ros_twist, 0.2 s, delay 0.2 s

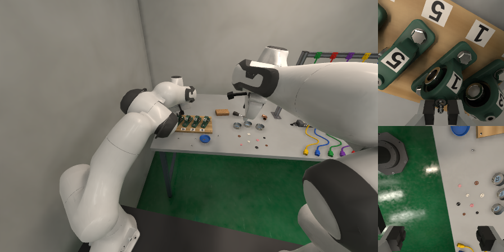R 538 -138 337, 9 12 -99, 99 -7 8, 80. L 793 268 99, 0 0 -100, -52 85 0, 14. Camera -80 16 725, 76 15 -64, 19 -98 0

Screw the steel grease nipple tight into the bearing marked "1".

right_twist: {linear: {x: 0.000, y: 0.000, z: 0.000}, angular: {x: 0.00, y: 0.00, z: 0.00}}
right_gripper: {position: 0.080}
left_twist: {linear: {x: 0.000, y: 0.000, z: 0.000}, angular: {x: -0.01, y: 0.01, z: 1.89}}
left_gripper: {position: 0.014}
